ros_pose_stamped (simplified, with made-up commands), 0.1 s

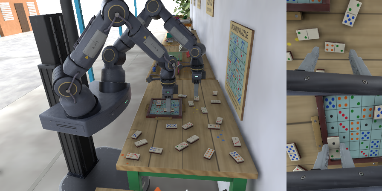R 419 39 45, 0 0 -100, -20 98 0, 22. L 519 243 50, 0 0 -100, -12 99 0, 61. Base. Camera 660 -826 518, -36 84 -41, 93 36 -8
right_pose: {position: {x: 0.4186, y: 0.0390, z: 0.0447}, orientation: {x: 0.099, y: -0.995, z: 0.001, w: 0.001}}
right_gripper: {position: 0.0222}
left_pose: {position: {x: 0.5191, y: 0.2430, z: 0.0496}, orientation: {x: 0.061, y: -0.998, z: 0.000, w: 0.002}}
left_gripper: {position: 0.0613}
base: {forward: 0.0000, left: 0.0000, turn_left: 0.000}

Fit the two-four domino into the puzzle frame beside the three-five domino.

right_pose: {position: {x: 0.4182, y: 0.0395, z: 0.0447}, orientation: {x: 0.096, y: -0.995, z: 0.001, w: 0.001}}
right_gripper: {position: 0.0000}
base: {forward: -0.0001, left: -0.0002, turn_left: 0.000}
